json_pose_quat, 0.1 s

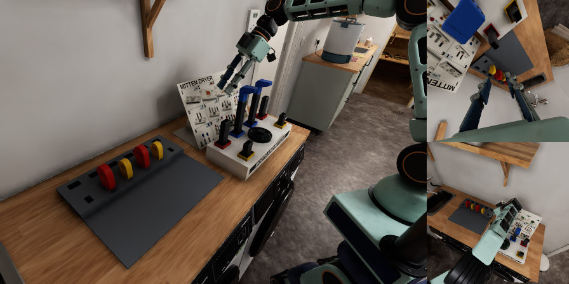R 505 354 329, -10 56 -83, -98 -18 0, 40. Base. Camera -175 634 604, 76 -29 -58, -29 -95 9
{"arm": {"position": [0.505, 0.354, 0.329], "rotation": [0.190, -0.734, 0.612, 0.226], "gripper": 0.040}, "base": [0.000, 0.000, 0.000]}

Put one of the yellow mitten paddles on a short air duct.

{"arm": {"position": [0.489, 0.400, 0.317], "rotation": [0.216, -0.682, 0.665, 0.214]}}
